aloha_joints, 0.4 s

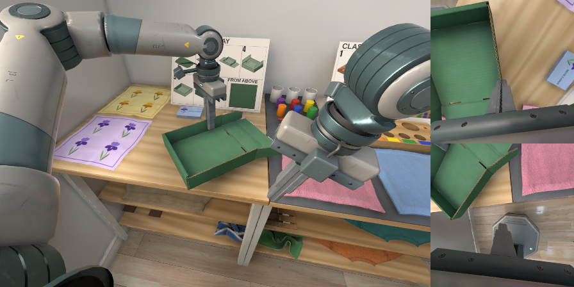R joints 109 27 -81 135 -71 77 -63, 366 -14 131, 2 25 -97, -10 -96 -25, 0. L joints 113 39 -110 99 -72 82 15, 614 223 69, -1 -2 -100, 65 76 -2, 2. Torso joints 499. Base. Head 20 42. Camera 134 29 450, 70 25 -67, 34 -94 0
[1.979, 0.682, -1.921, 1.727, -1.256, 1.435, 0.257, 0.02, 1.906, 0.471, -1.410, 2.363, -1.247, 1.343, -1.108, 0.00, 0.499, 0.000, 0.000, 0.000, 0.349, 0.734]

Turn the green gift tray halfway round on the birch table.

[1.956, 0.610, -1.896, 1.691, -1.253, 1.443, 0.006, 0.00, 1.905, 0.471, -1.411, 2.364, -1.248, 1.342, -1.107, 0.00, 0.499, 0.000, 0.000, 0.000, 0.349, 0.732]
